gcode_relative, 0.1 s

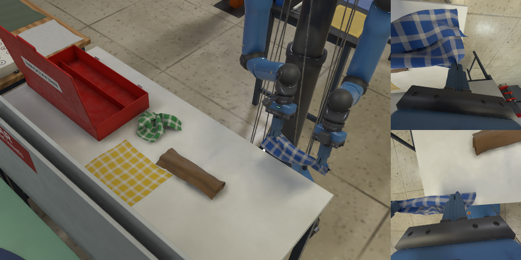R 411 -41 223, 38 2 -93, -37 -92 -17, 2. L 489 134 223, 40 0 -92, 47 86 20, 2. Base. Camera 1490 -24 1305, -66 -20 -72, -31 95 3

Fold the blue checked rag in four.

T1 G91 G1 X7.2 Y-2.8 Z-7.4 A0.0 B0.9 C0.0 S0.0
T2 G91 G1 X7.4 Y-2.9 Z-7.1 A-0.2 B0.2 C-0.2 S0.0
